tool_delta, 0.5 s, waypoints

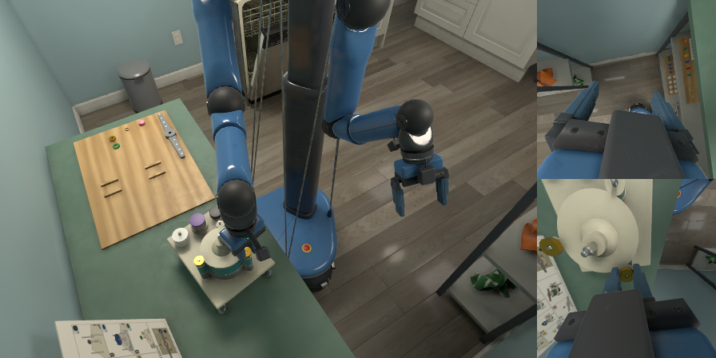R -84 763 391, 0 100 0, 72 0 69, 25. L 344 692 473, 22 88 -42, -97 15 -19, 94. Base. Camera 930, -3 78 63, 100 4 0

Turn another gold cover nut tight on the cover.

R499500500500500533515 L500500500 B500500500
